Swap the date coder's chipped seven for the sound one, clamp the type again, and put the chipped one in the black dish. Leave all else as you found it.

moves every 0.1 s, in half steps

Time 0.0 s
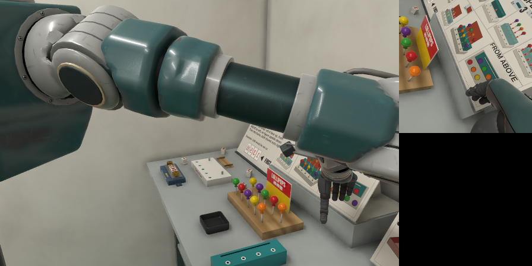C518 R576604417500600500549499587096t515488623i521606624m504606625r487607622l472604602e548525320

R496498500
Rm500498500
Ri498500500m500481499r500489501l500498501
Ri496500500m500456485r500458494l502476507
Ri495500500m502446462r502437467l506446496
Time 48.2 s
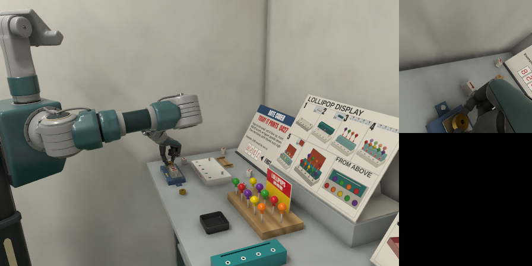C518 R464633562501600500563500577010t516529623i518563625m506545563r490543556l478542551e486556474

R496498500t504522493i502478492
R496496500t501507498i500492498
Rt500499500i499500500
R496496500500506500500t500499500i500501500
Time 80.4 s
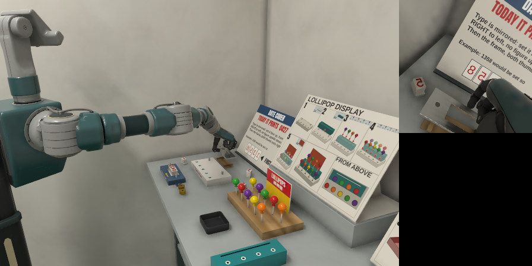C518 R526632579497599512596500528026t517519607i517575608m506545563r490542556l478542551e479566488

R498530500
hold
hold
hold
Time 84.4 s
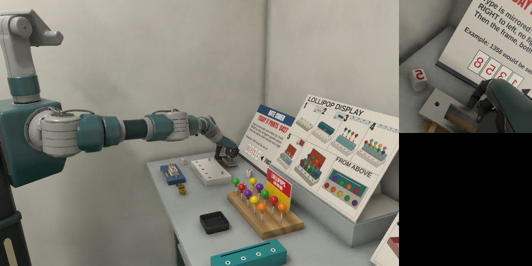C518 R528640580498599513596499528026t518519607i517575608m506545563r490543556l478542551e476572490

Rt500506499i501494498
Rt500501500i500499500
Rt500499500i500501500
Rt499498500i500502500
Rt500497501i500503500
Rt498494505i498506505m500499504r500500503l501498502
Ri498505504m500498507r500498506l500498505
Rm500498508r500499503l500498505
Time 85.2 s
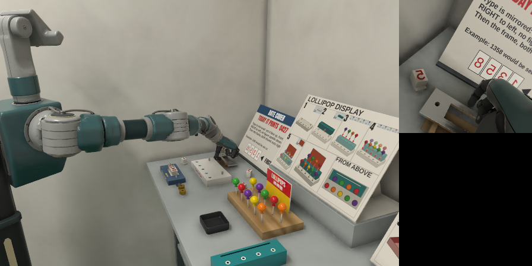C518 R528640580498599513596499528034t516513611i515581612m506544567r490542559l479540553e476572491

R498494498m500500506r500498505l500499502
R496482498t499499500m500501504r500499504l501500502
R496464498r500498503
R496436498r500500502
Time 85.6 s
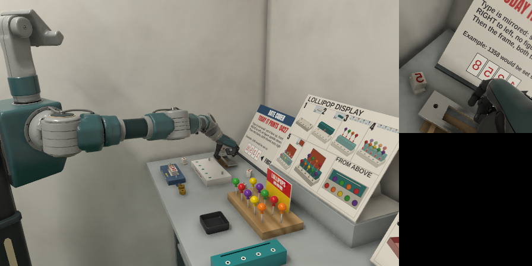C518 R528637580498599513596499528036t515512612i515581612m506544574r490540564l479539557e477569490

R488418495r500500502l500500502
R463416485498498500500
R436434473496498500500l500500502
R415464465494500500500
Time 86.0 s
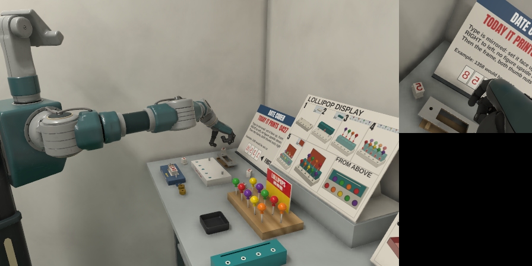C518 R521620577498599512596498529036t515512611i515582612m506544574r490540566l479539559e482559482

R401488460492500499500
R395500459492500499500
R395500457494500500500
R397500458494500500500
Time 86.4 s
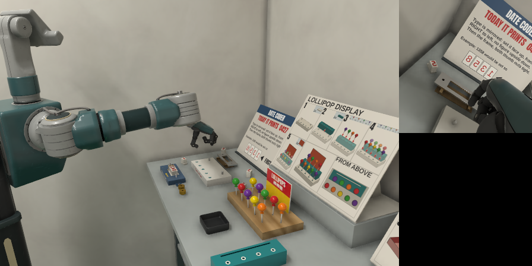C518 R503619569499600508596499529036t515512611i515582612m506544574r490540566l479539560e486554476

R397500458492500499500
R395502457492500499500
R395504459492498499500
R399508462492498499500
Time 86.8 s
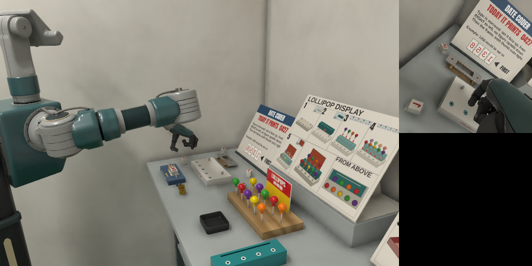C518 R478619559500600503596499529036t515512611i515582612m506544574r490540566l479539560e485552475

R412518467
R445534480496500502500
R475538490
R492524497
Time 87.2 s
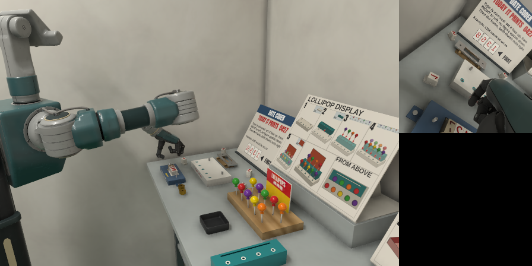C518 R466625554500600500596500529036t515512611i515582612m506544574r490540566l479539560e484554479

hold
R496498500
hold
hold
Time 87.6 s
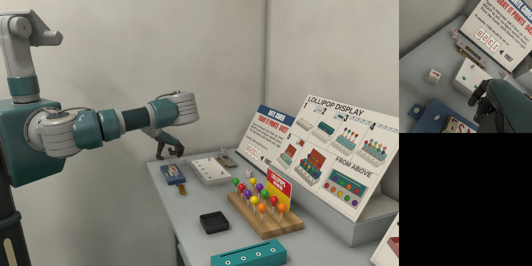C518 R466626554500600500596500529036t515512611i515582612m506544574r490540566l479539560e484555479

hold
R498500502
hold
R498500500
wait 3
Rt500499502i499502503
Rt501494508i499509509
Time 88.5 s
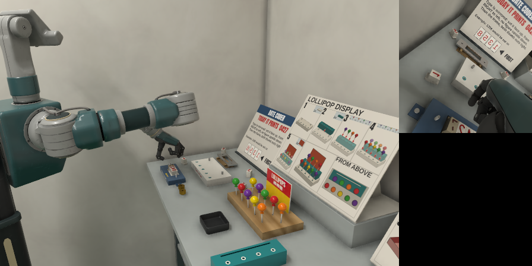C518 R466626554500600500596500529037t515511612i515582613m506544574r490540566l479539560e484555479

Rt501486511i500517511
Rt498480509i501519507
Rt500484504i501510503
Rt500492500i501505499
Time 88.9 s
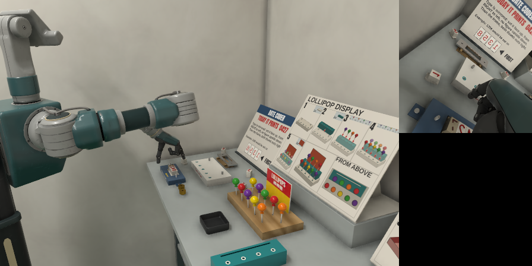C518 R466626554500600500596500529066t515493624i515604624m506544574r490540566l479539560e484555479

Rt500497499
Ri500502500
hold
R498504500t500509501i500488502
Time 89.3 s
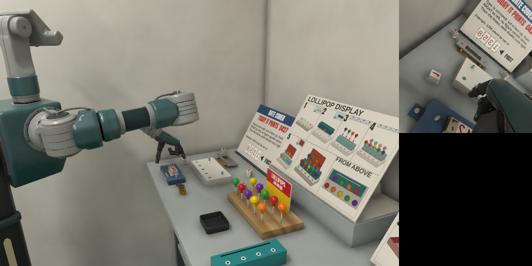C518 R466626554500600500596500529072t515488623i515606623m506544574r490540566l479539560e484555479

R498514500t500515502i500483502
R496524498t500516501i500484501
R496526498t500513500i500488500
R498526500t500511500i500488500
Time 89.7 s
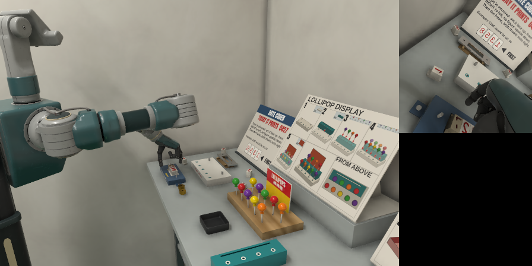C518 R466631554500600500596500529044t515506624i515586625m506544574r490540566l479539560e484557479

R498524500t500513500i500488500
R498518500t500502500i500499500
Rt501507499i501495499m500500499r500500499l500500499
Rt500501500i500496500m500500501r499500500l501500500
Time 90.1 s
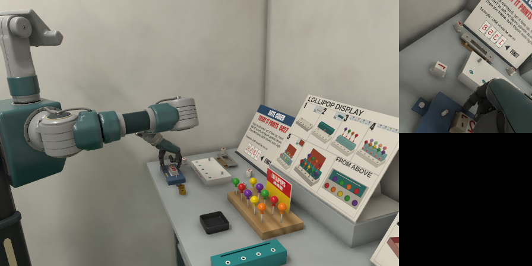C518 R466635554500600500596500529031t515515624i515577625m506544574r490540566l479539559e484559480

Rt500503500l500500501
Rt500499500i499500500m500500501l500500501
Rt500507499i500494499m500500498r500500498l500500499
Rt500504500i500495500m500499500r501500500l501500500
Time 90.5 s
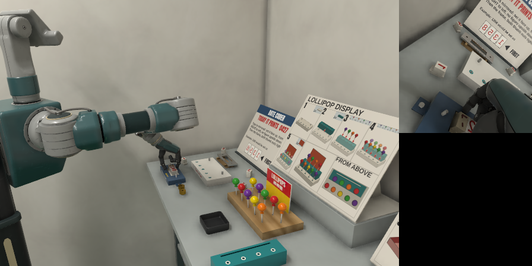C518 R466634554500600500596500529022t515520624i515571625m506544573r490540565l479539559e484559480

Rt500504500
Rt500503501i500497501m500500501
Rt500503500i500496500
Rt500504500i500495500
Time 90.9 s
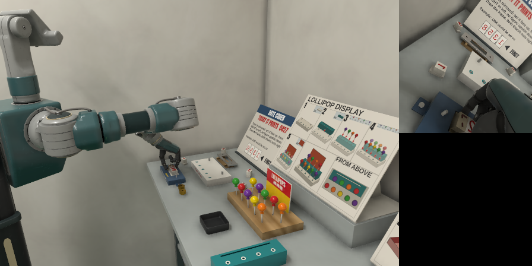C518 R466634554500600500596500529017t515523624i515567626m507543574r490540566l479539560e484559480

Rt500505500i500494500
Ri500495500
Rt500504500i500499500
Rt500501500i501496499
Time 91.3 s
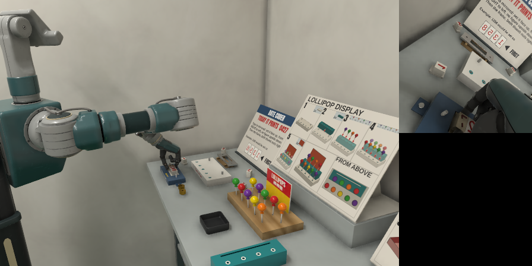C518 R466634554500600500596500529011t515527625i515564626m507543574r490540566l479539560e484559480

Rt500506499i501491498m500500499r500500499l500500499
Rt501510497i502486496m500500497r500500497l500500497
Rt501513496i502485495
Rm500500497r500500497l501500497
Rm500500497r500500497
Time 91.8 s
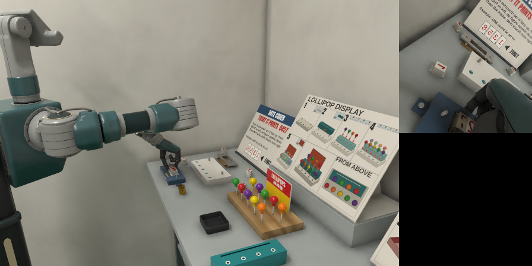C518 R467634554500600500596500529010t515528624i515562626m507544571r491540563l479539557e484559480

Rm500500497l500500498
Rm500500497r499500497l500500498
R496496500
R496484500m500500497r500501497l500501498
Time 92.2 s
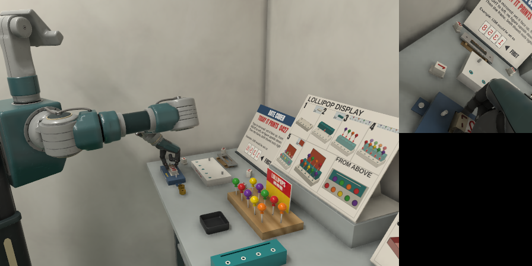C518 R466634554500600500596500529010t515528624i515562626m507544567r490540560l479539554e484559480

R496472500
R496466500m500500497r500501498l500501498
R500462496
R505452484
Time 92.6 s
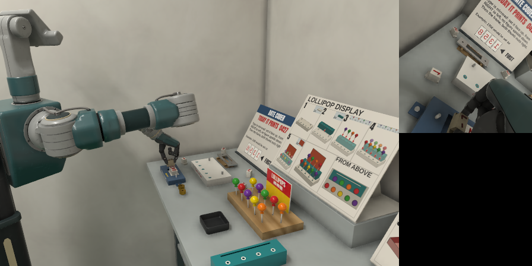C518 R466628554500600500596500530010t515528624i515562625m507544564r490541557l479541552e484555479

R513448467500498500500i502487496m500501498r500501499l500501499
R525464438500496500500
R535486415498494500500
R538498405498492500500r499501499
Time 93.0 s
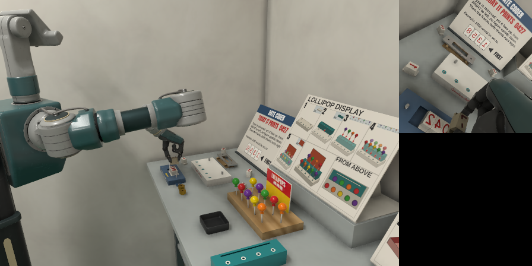C518 R472620541500600500595500532010t515528624i515562625m507545562r490542556l478541551e489551464

R538500405500492500500e523496388
R538498405500492500500e513496385
R536498405500492500500
R536498405500492500500
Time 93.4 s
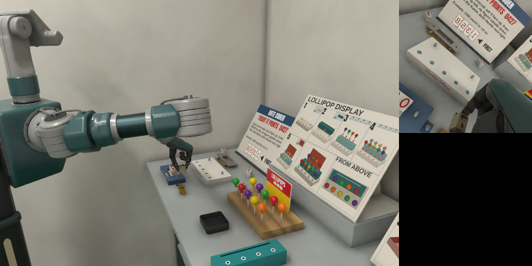C518 R481620518500600501592500539010t515528624i515562625m507545562r490542556l478542551e493551439

R538498405498494500500
R538500405498494500500
R538500407500492500500
R538498405500492500500
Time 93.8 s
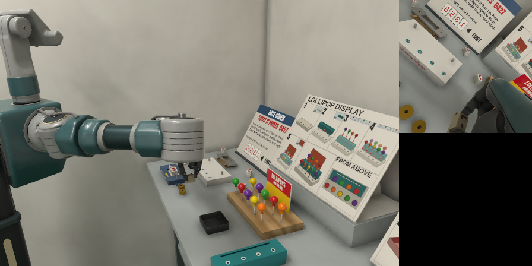C518 R489620500500600500590500543010t515528624i515562625m507545562r490542556l478542551e488555410

R538498405500492500500
R538498405500494500500
R538498405498494498500
R538500405498492498500
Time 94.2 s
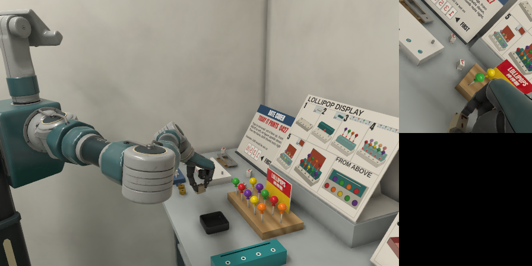C518 R499620476500600500588500548010t515528624i515562625m507545562r490542556l478542551e472562384

R538502407500492500500e407540414
R537508409500494500500e413536433
R533516420500494500500e426524448
R520530447e454512470
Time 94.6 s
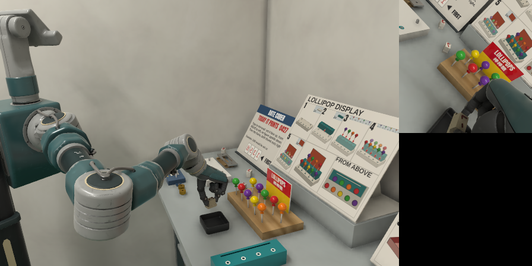C518 R506622459500600500585500552010t515528624i515562625m507545562r490542556l478542551e455569369

R508536479500498500500
R500524496
hold
hold
R498502502
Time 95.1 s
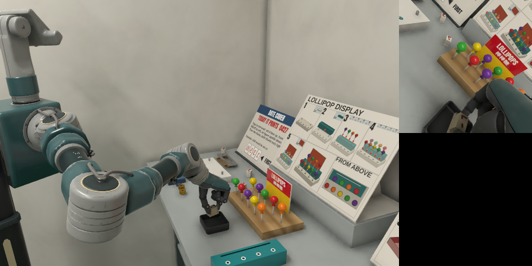C518 R507627456500600500585500553010t515528624i515562625m507545562r490542556l478542551e452569368

R502522502
R504540500
R502542500
R498532502
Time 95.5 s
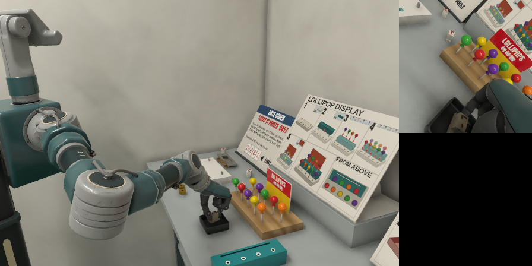C518 R508634457500600500585500553010t515528624i515562625m507545562r490542556l478542551e454568369

R498516500
R498504500
hold
hold
Rt501510498i502490497
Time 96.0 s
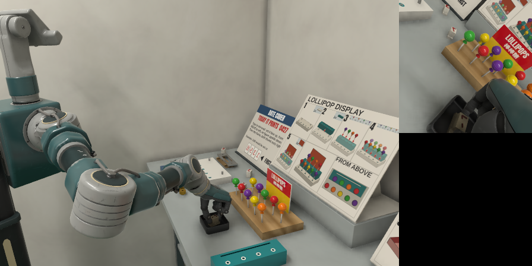C518 R508636456500600500585500553010t515528624i515562625m507545562r490542556l478542551e455568369

Rt500503499i500497499
Rt500499500i500501500
Rt500499500i500501500
Rt500498500i500502500
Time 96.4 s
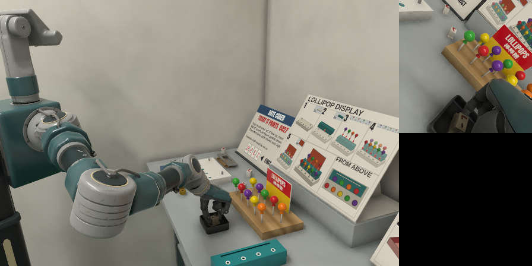C518 R508636456500600500585500553013t515526624i515564626m507545562r490542556l478542551e455568369

Rt500498500i500502500
Rt500495500i500507500m500500502r500499501l500499501
Rt500492500i500510500m500499506r501497503
Rt500494500m500498507r500498506l501498505
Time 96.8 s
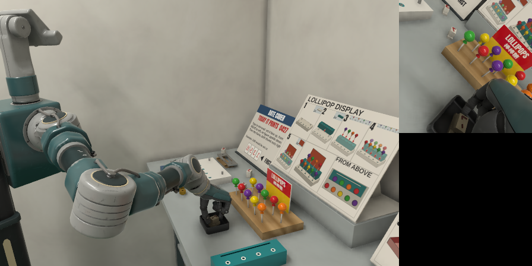C518 R508636456500600500585500553021t515521624i515571626m507544565r490541557l478541552e455568369

Rt500497500m499499507l501499504
Rm499500505r500500503
Ri499503500m500501504r500500502l500500502
R498496502m500500502r500500502
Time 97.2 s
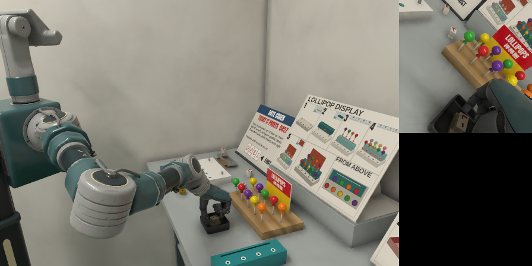C518 R508636456500600500585500553024t515520624i515573625m506543573r490540562l478540556e455568369

R498474502r500500502l500500502e492506495
R498450502t500497501i500503500m500500501r500500502e489506493
R498430506t500499500i500501500r500500502l500500502e491502493
R497426516500498500500i500499500e502500500
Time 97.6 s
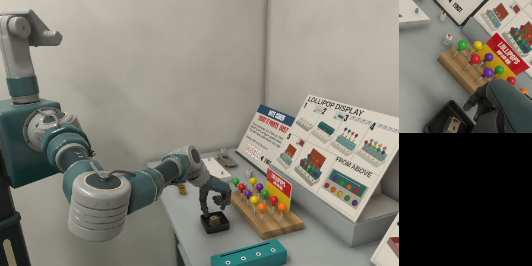C518 R508629457500600500585500553027t515518625i515576625m506543574r490540565l478539558e453569368

R496436546500494500500l501500501e532494521
R494454576498492500500e565484545
R492476596498490500500
R494494602500490500500
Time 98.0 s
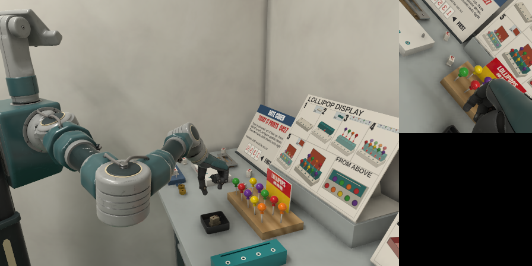C518 R507617471500600500582500557026t515518624i515575625m506543574r490540566l479539559e465566377

R492500604500490500500
R494500602500490500500
R504500601500490500500
R518500596502488500500
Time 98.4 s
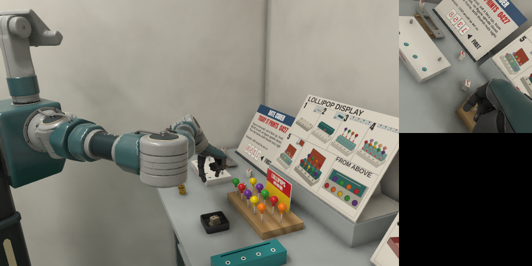C518 R506617490500600499578501563026t515518624i515575625m506543574r490540566l479539559e481558396

R544498582502488498500
R569498564502488498500e527480560
R587498543500488500500e520482550
R594500528500488498500e515488541
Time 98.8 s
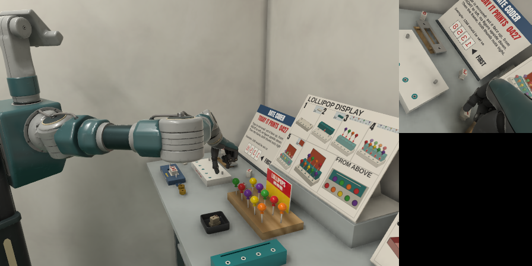C518 R521617508500600499571501570026t515518624i515575625m506543574r490540566l479539559e488554411

R587520519502490498500
R573538516502492498500
R546548508
R518544499
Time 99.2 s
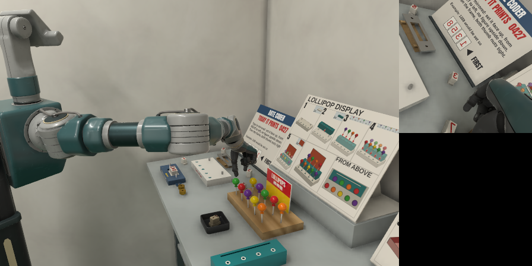C518 R536624512500600500567501575026t515518624i515575625m506543574r490540566l479539559e491555419

R502526496
hold
hold
R500514496
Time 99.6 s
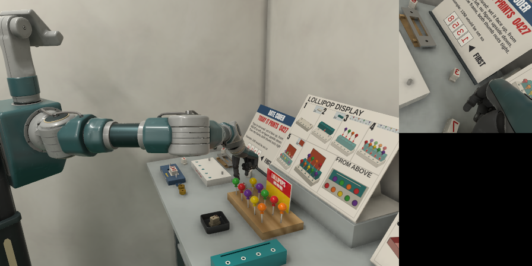C518 R537628512500600500567500574026t515518624i515575625m506543574r490540566l479539559e491556420

R505528492500502500500
R503534492
R498532498
R496528500
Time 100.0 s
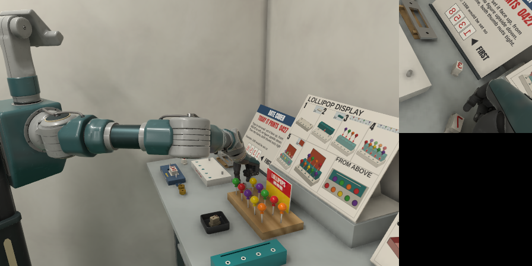C518 R538634511500600500567500574026t515518624i515575625m506543574r490540566l479539559e491558421

R498520500
R498510498
hold
hold
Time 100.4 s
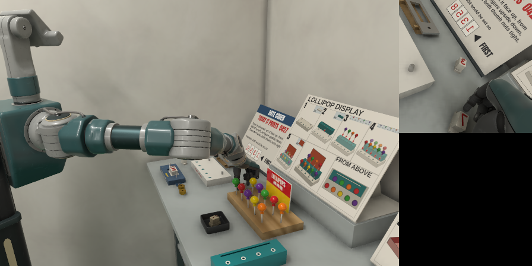C518 R538637511500600500567500574026t515518624i515575625m506543574r490540566l479539559e491559421

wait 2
Rt500502500i500497500
Rt500504500i500495500
Rt500504500i500494500
Rt500504500i500494500
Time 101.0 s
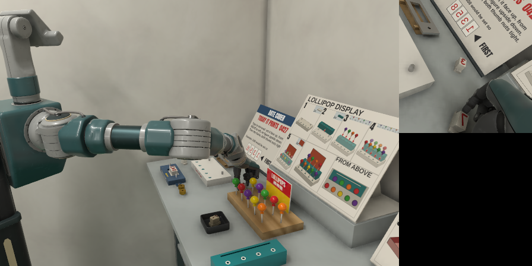C518 R538637511500600500567500574020t515522624i515570626m506543574r490540566l479539559e491559421

Rt500504500i500494500
Rt500504500i500494500
Rt500504500i500494500
Rt500504500i501494500
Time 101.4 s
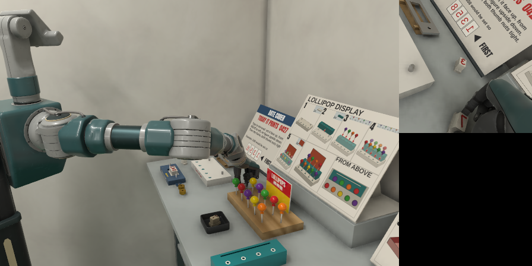C518 R538637511500600500567500574012t515526624i515563626m506543574r490540566l479539559e491559421

Rt500504500i501494500
Rt500503499i501495498
Rt501508498i501491497m500500498r500501498l500500498
Rt501513496i502488495m500500497r500500497
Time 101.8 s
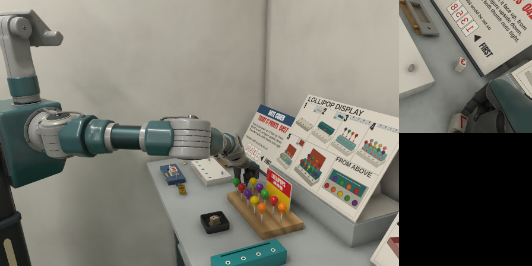C518 R538637511500600500568500574011t515526624i516561625m506544573r490540565l479540558e491559421

R496496500m500500497r500500497l501500497
R496486500t501514497i502488496m500500497r500500497
R498472502m500500497r500500497l501500498
R498448502m500500497r500500497l500500498
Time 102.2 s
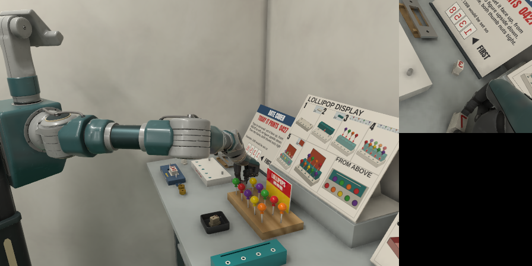C518 R538633511500600500568500574010t515527624i516561625m507544569r490540561l479540555e491558421

R492428503500502500500
R473422514500506500500m500500497r500501497l500500498
R450432528500510500500e500476504
R428458542500514500500i502487496m500500497r500501498l500501498e504480522
